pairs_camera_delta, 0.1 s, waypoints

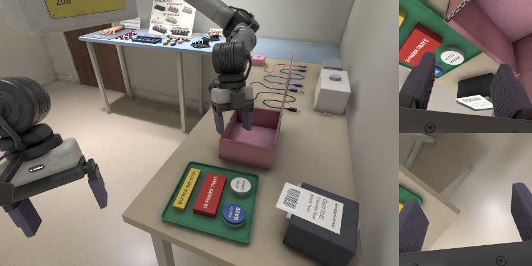R -208 120 363, 24 91 33, -91 32 -24, 94. L 90 -16 603, 9 95 30, 97 -16 19, 63. Base. Camera 464, -2 -81 -58

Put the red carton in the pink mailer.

R: position x=+1 y=+0 z=-1 rotation rx=+0.3 ry=+0.5 rz=+0.2 | L: position x=-32 y=+55 z=-41 rotation rx=-0.1 ry=+15.4 rz=+10.6 | base forward=+0 left=+0 turn_left=+0.0
